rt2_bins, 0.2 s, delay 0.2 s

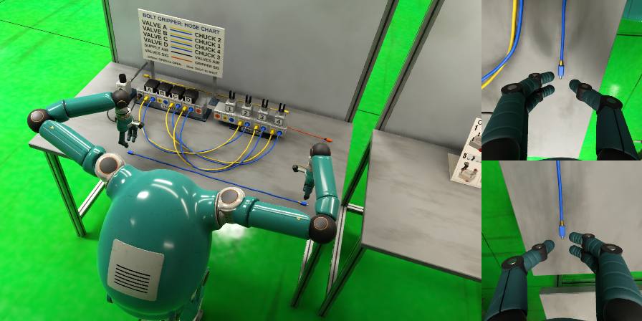R 340 -483 80, 0 0 -100, 100 -1 0, 22, tips 0 -20 145, 12 19 146, -12 19 146. L 347 311 78, 1 0 -100, -100 1 -1, 22, tips 0 20 145, 12 -19 146, -12 -19 146. Base. Camera -711 -412 1293, 67 14 -73, 29 -95 8

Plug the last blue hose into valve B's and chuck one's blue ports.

0 129 129 111 123 127 128 209 128 128 128 128 128 128 128 128 128 128 126 112 132 127 128 210 128 128 128 128 128 128 128 128 128 128 128 128
